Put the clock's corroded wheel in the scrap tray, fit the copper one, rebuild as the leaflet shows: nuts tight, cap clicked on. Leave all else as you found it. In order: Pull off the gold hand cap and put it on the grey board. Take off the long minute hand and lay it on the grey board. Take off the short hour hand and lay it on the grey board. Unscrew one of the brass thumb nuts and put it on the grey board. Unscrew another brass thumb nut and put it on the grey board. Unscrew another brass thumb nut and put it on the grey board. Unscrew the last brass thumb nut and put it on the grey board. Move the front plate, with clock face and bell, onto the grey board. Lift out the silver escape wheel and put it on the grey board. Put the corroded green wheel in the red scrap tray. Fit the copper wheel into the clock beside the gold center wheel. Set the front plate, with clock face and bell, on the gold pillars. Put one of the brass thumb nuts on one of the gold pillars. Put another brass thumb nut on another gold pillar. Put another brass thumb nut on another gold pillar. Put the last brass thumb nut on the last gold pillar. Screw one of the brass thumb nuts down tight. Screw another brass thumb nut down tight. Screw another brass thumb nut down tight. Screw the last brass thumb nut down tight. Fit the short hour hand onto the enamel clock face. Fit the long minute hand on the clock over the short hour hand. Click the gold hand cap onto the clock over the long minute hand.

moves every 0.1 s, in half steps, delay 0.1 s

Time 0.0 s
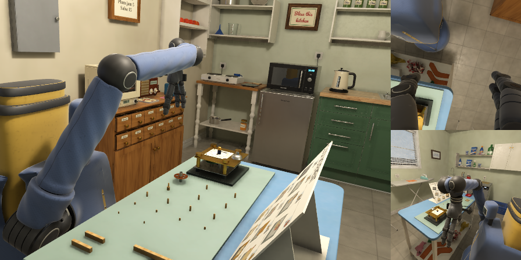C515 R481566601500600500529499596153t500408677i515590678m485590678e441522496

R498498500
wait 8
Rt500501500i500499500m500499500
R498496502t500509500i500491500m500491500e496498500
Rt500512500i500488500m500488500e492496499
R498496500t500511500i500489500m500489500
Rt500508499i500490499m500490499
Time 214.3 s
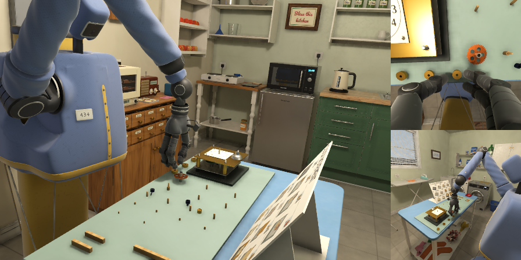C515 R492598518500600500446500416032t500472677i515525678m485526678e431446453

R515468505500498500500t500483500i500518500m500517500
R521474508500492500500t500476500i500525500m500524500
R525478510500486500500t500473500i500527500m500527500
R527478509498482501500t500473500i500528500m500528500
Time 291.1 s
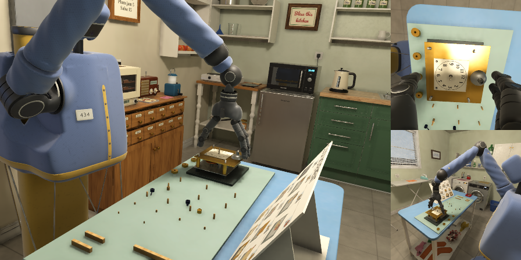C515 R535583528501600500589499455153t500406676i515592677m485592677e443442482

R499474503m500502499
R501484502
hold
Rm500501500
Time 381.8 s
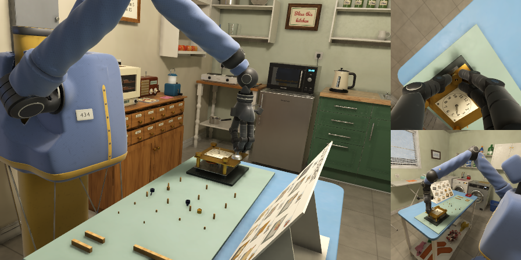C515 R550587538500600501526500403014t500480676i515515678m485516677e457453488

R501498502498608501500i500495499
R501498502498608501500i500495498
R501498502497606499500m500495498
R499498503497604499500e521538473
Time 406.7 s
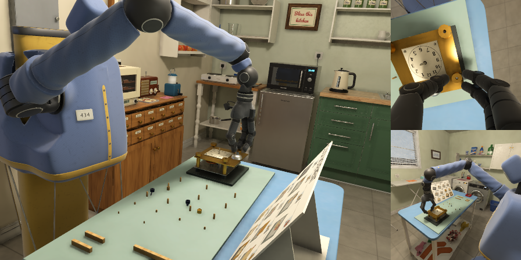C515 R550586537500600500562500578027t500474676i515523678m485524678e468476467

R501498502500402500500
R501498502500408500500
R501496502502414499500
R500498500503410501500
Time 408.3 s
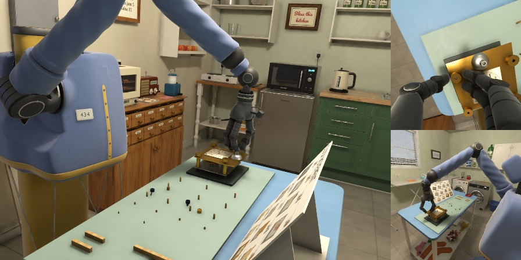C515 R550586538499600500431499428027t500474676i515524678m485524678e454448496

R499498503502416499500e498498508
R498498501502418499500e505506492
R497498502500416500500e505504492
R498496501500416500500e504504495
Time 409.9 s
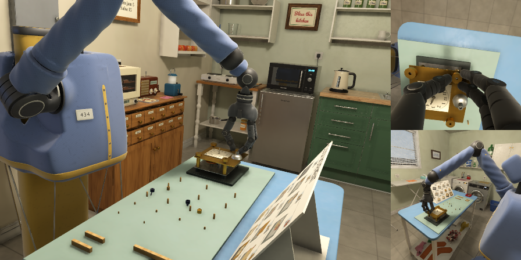C515 R550587538500600500592500461014t500480677i515518678m485515679e453447499

R499498503499574498500t500507498m500496498
R499498503499602498500m500495498
R501498502498608501500t500507498m500494498
R501498502498610501500t500508497i500494498
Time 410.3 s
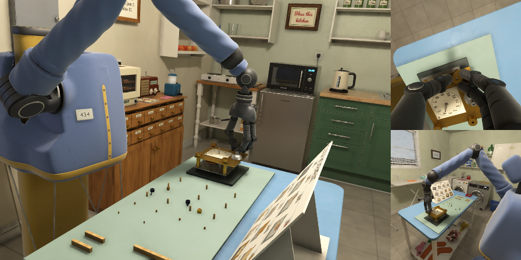C515 R550587538500600500557500418013t500481677i515517678m485515678e455450492

R501498502497610499500
R501498502499608498500
R501498502499606498500
R500498500498604501500
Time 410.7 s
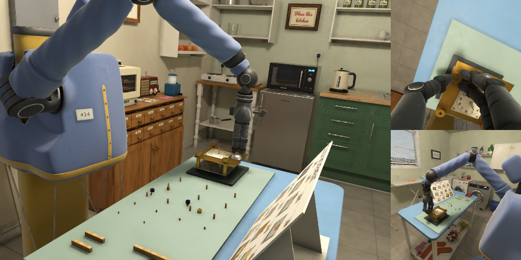C515 R550587538501600500470501405012t500481677i515516678m485514678e461460480

R502498499498604501500
R502498499498604501500
R500498500497604499500e520538476
R499498498497604499500
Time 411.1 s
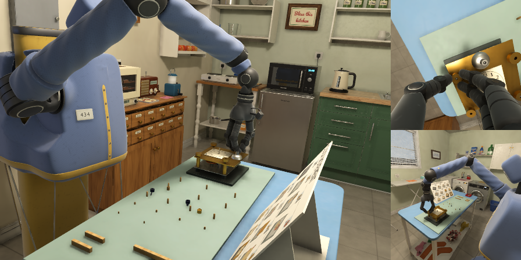C515 R551587538500600501416500446012t500481677i515516678m485514678e464467474

R499496498498604501500
R499498498498606501500
R499498498497604499500i500497500m500494498e516536480
R497498499497600499500t500505498i500500501m500496498
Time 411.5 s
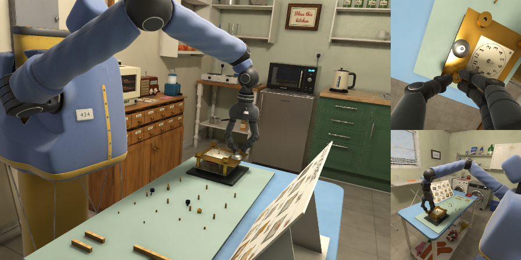C515 R551587538500600500402500522011t500482676i515515677m485514678e468475468

R497500499500598500500
R497500499500600500500e514536484
R496500500498600501500
R497500502498598501500
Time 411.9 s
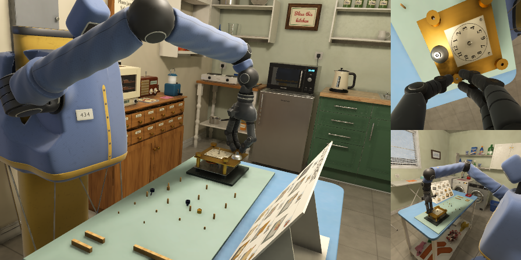C515 R551587537500600500443500582010t500483676i515515678m485516678e470482463

R498500501500596500500t500503499i500499499m500494498
R498500501500594500500e512530490
R497502502498590501500e504504502
R498502504498586501500i500498499m500495499e500492507
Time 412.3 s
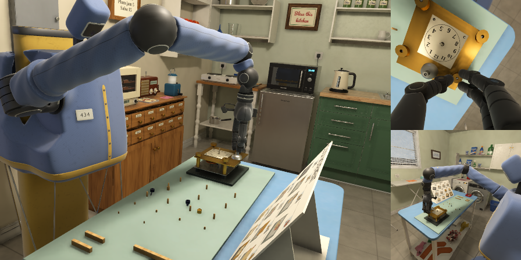C515 R550587537500600501511499599009t500484675i515515678m485515678e473489460

R498502504498588501500
R499502503500590500500e505512497
R499502503500588500500e498494504
R498502504499588498500i500499500
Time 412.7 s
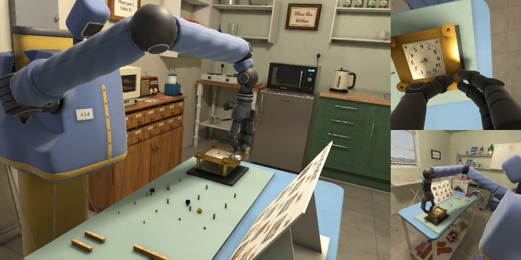C515 R550587537500600501570500572006t500485675i515514677m485513678e473488461

R498502504497588499500m500498499e508518497
R499502503500588500500t500502500m500497499e500498504
R499504503500566500500t500503500i500498500m500495499
R498502501500528500500t500503499m500495498e499496503
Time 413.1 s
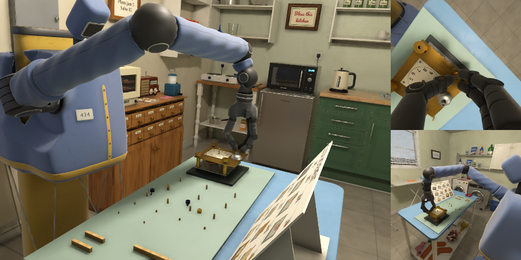C515 R550587538500600500599500516006t500485675i515513677m485514678e473488461

R500504500500506500500t500504499i500497499m500494498
hold
Rt500504499m500493498
R499502498500496500500t500502499i500499499m500495498
R499502498500490500500t500496500i500505500m500502499e495486508
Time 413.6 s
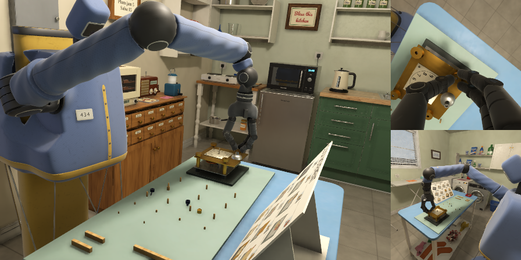C515 R550587538500600501600500509004t500486675i515512677m485514678e472487462

R499500498499466498500t500490502i500510501m500508500e486460518
R499498498499436498500t500489502i500512502m500510501e483454522
R500496500500416500500t500489502i500511502m500510501
R499496503500406500500t500495501i500505501m500505501e488468519
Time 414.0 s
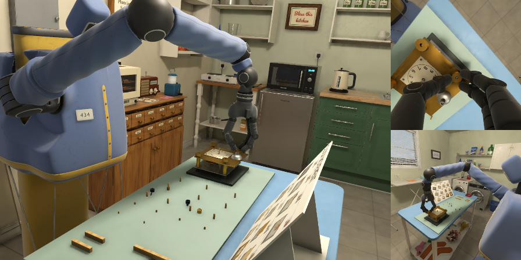C515 R550587537500600500591500541022t500477676i515521678m485521678e469478465

R499496503500400500500t500499500i500501500m500502500
R498498501500398500500e486466523
R499500503500400500500t500502500i500498500m500498500
R499502503502398499500t500505500i500494500m500495500e487468525
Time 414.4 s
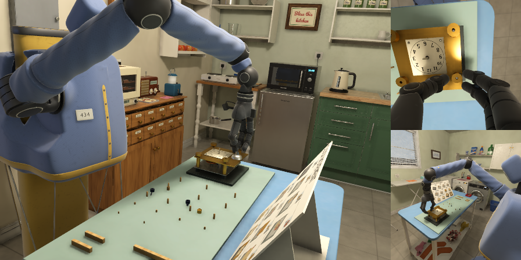C515 R550586537500600500548500588028t500474677i515524678m485524678e467472469

R501502502503398501500t500505500
R500502500500450500500t500505500i500494500m500495500
R498500501499536498500t500505500i500494500m500495500
R497500502500588500500t500505500i500494500m500495500e516534473
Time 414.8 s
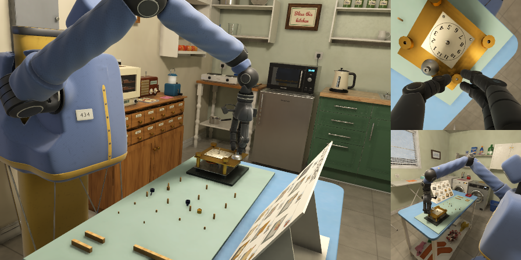C515 R550587537500600500488500599018t500479677i515519678m485520678e464467474

R498500501500602500500t500500499i500494500m500494500
R498498501500604500500t500505498i500496498m500496498
R499498503499602498500t500512495i500493497m500491496e517540478
R498500501497600499500t500519492i500491495m500485493
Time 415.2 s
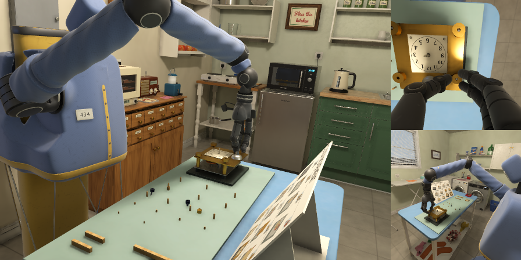C515 R550587537500600501555499583013t500480677i515513678m485518679e467474467

R500500500498600501500t500514494i500494497m500487495
R502502499498598501500t500507498i500495498m500491497e516538485
R501502497500574500500i500495498
R501502497499536498500t500504499m500490497
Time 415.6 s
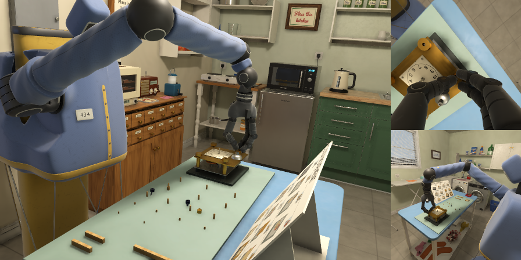C515 R550587538500600500598500517000t500491673i515509676m485515677e471482463

Rt500505498i500494497
Rt500506498m500489496
Ri500493497
Rt500504498i500496497m500491496
Rt500495501i500505499m500499498
Rt500485503i500514501m500508500
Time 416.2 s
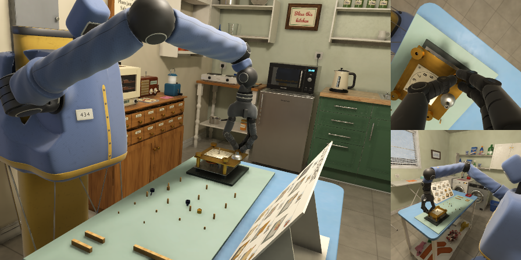C515 R550587538500600501600500509000t500491673i515509677m485515678e471483463

Rt500482504i500516502m500510501
Rt500480505i500518503m500511502
Rt500486503i500508501m500506501
Rt500497501i500502500m500502500
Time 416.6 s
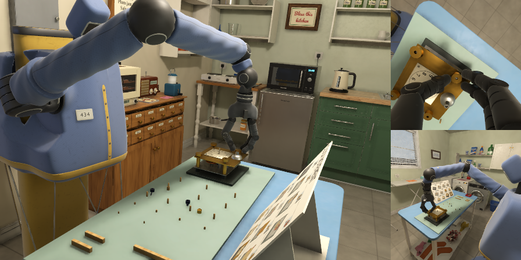C515 R550587537500600500600500509026t500475676i515523678m485524678e471483463

hold
R498494501t500503500e499494506
R498490501e495482510
R499484503e493480511
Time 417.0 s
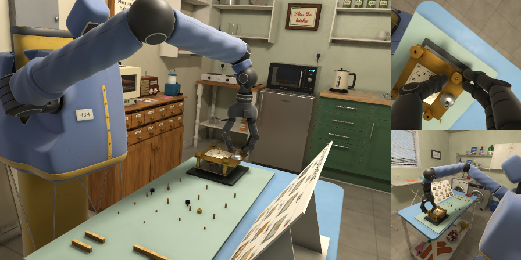C515 R550587537500600500600500509031t500472677i515526678m485526678e470482463

R499480503
R497482502500494500500
R495484503501486502500
R494486506500472500500
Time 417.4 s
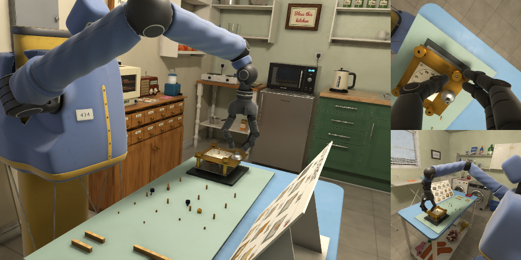C515 R550584537500600500599500511030t500473677i515526678m485526678e469478465

R490488506500454500500
R488490507500436500500e489474512
R488492507500420500500e485468517
R486492509500412500500e485468517
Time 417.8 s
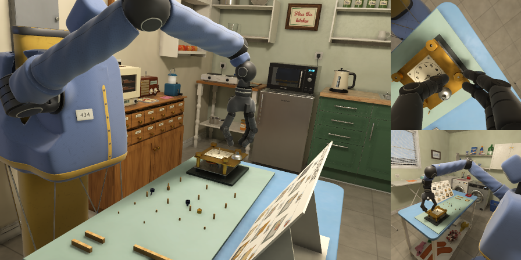C515 R548582538500600500591500542030t500473677i515526678m485526678e466474466

R486496509501408502500e485468517
R488496507500406500500e484468520
R486496509500406500500e484470520
R485494510501406502500e482468521
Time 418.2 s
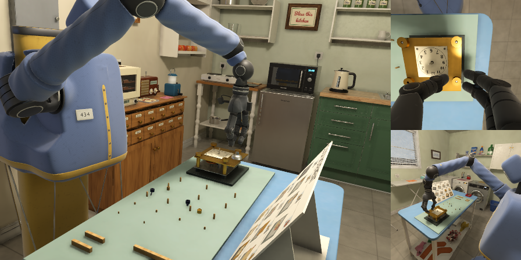C515 R545581540500600500543500590030t500473677i515526678m485526678e462466470

R486496509501406502500e481466522
R486496509502406499500e481468522
R487496506502406499500e479468523
R485496507500406500500e481468526
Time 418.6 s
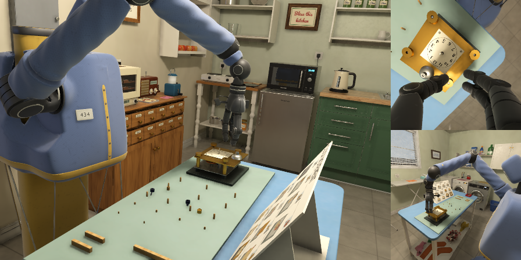C515 R542580541500600500465500594030t500473677i515526678m485526678e456456477

R486496509500408500500e482470528
R486498509500406500500e480470529
R486498509503406501500e479472530
R486496509503406501500e478470533
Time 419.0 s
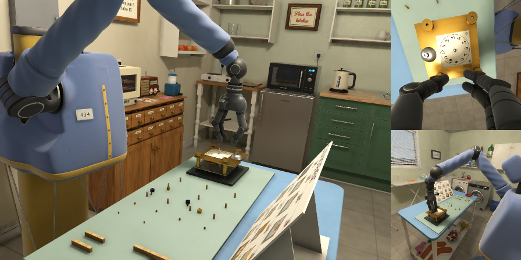C515 R540580543500600499417500556030t500473677i515526678m485526678e453451482

R485496507500406500500
R486498509500406500500
R486498509502408499500
R486498509503408501500e477474535
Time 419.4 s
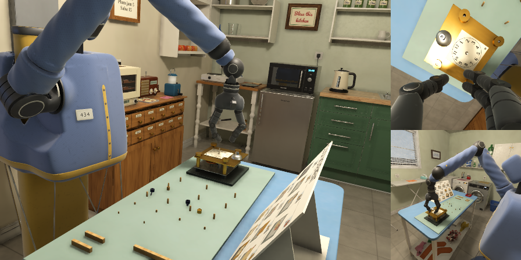C515 R537580544500600499402500480030t500473677i515526678m485526678e447442492

R485498507501406502500
R488496507500406500500
R486498509502406499500
R485498507503408501500e480480539
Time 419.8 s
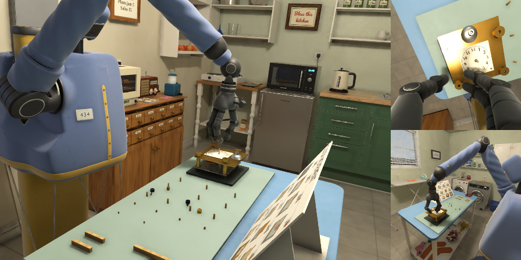C515 R534580545500600499432499427030t500473677i515526678m485526678e443438499

R487498506503416501500
R488498507502418499500e487490525
R488500507500418500500e497498499
R488498507500418500500e499500498
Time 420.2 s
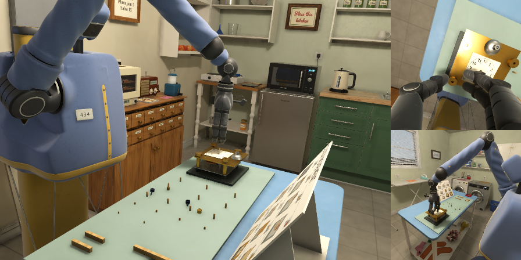C515 R532580547500600500491500400030t500473677i515526678m485526678e438434507

R487498506500418500500e498500494
R485498507500416500500e497498499
R486498509501424502500e504502483
R486498509501436502500e513512464
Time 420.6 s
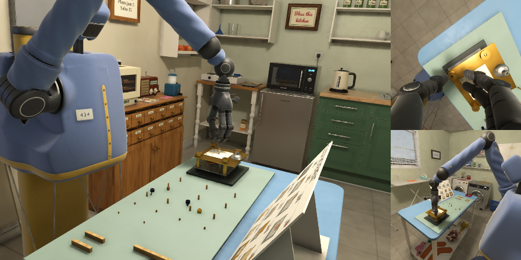C515 R529580548500600500557499418030t500473677i515526678m485526678e437433506

R488500507500454500500e516516457
R490500506500472500500e513514464
R492498505500488500500e511508479
R495498503500496500500e505504492
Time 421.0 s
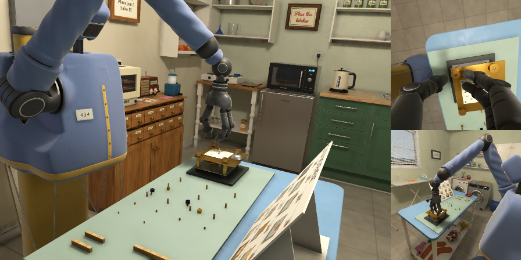C515 R527580549500600500578500438030t500473677i515526678m485526678e439435499

Re503504498
hold
hold
hold
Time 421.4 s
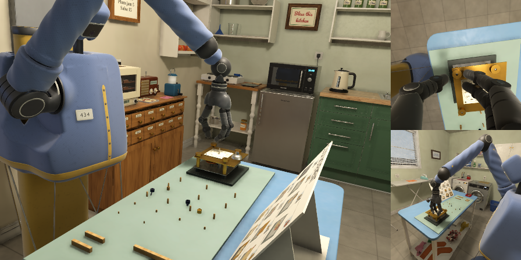C515 R526580549500600500579500439030t500473677i515526678m485526678e439436498

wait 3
R502506503
R502516503
R502522503
R499522503
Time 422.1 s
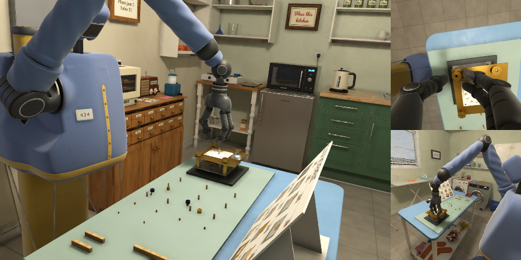C515 R527583550500600500579500439030t500473677i515526678m485526678e440437499

R499518503499502498500
R498514501
R498508501
hold
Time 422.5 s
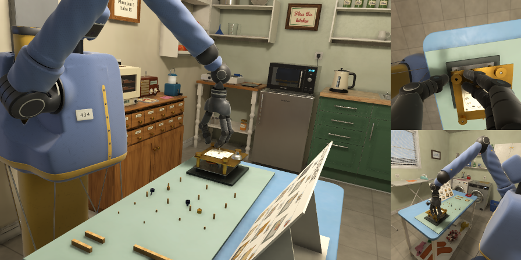C515 R527587550500600500579500438030t500473677i515526678m485526678e443438499

hold
Rt500505499i500496500m500496500
Rt500506499i500495500m500495500
Rt500506500
Rt500505500i500495500m500495500
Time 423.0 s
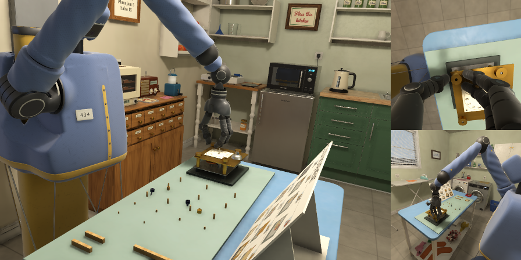C515 R527587550501600500579500438024t500476676i515523678m485523678e443439499

Rt500499500i500495500m500495500
Ri500495500m500495500
Ri500495500m500495500
Ri500495500m500495500
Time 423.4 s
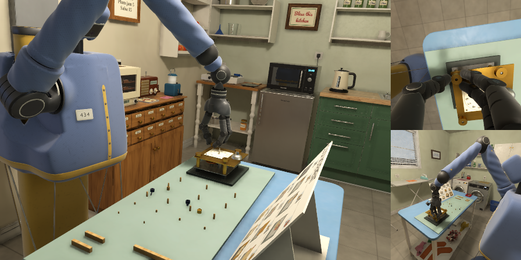C515 R527587550501600500579500438018t500477677i515517678m485517678e443439499

Ri500499500m500500499
R498498504t500503499i500498499m500498499
Rt500506498i500496498m500496498
Rt500508498i500494498m500494498
hold
Ri500494498m500494498
Rt500506498
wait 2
R499498503500542500500
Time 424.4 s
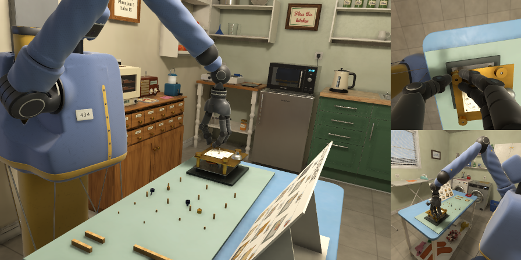C515 R527587550501600500579500438014t500480676i515515678m485516678e443439499

R499498503500586500500
R501500502498604501500
R501498502498606501500e527530460
R499498503497606499500
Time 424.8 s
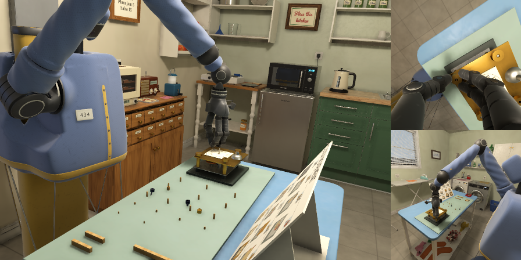C515 R527587550500600500530500405013t500480676i515514678m485516678e448444490

R499500503499606498500
R501498502499606498500
R501498502498604501500e524534466
R501498502498604501500
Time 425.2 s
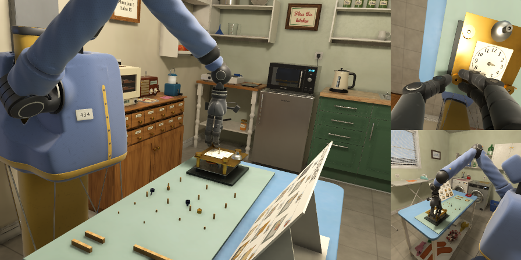C515 R527587550500600500462500407013t500480676i515515678m485516678e451449482

R501498502497606499500
R501498502499604498500e523536469
R501498502500602500500
R501498502500600500500
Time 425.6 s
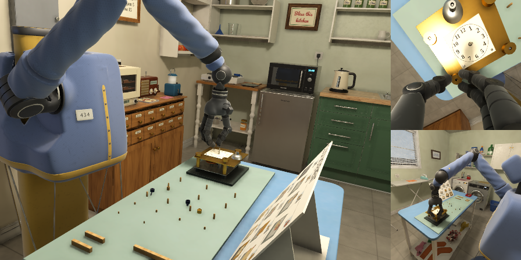C515 R528587549500600500404500470013t500480676i515515678m485516678e457459473

R501498502498600501500e520534476
R501498502498600501500
R501498502497600499500
R501498502497600499500
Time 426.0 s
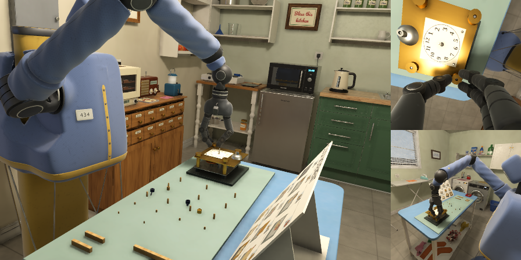C515 R528587549499600501406499535013t500480676i515515678m485516678e460464469

R498498501500600500500e517534478
R499498503500600500500
R499498503499600498500
R499498503497602499500e515532486
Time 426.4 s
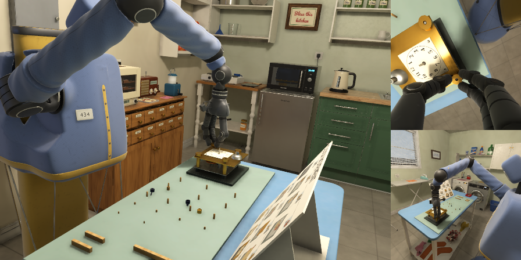C515 R527587549500600501455499589013t500480676i515515678m485515678e463471463

R501496502498598501500
R499498503500598500500
R499498503500596500500e513530487
R501498502500596500500
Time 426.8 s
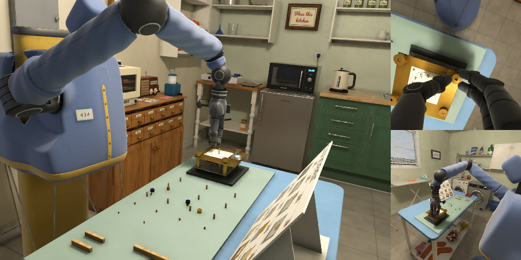C515 R527587549500600501536499593013t500480676i515515678m485515678e467480459

R499496503497596499500t500504498i500496498
R499498503497596499500t500502499i500498499m500498499e512526493
R499498503500596500500t500499500i500501500m500501500
R499494503500568500500t500498500i500503500m500503500e504510495
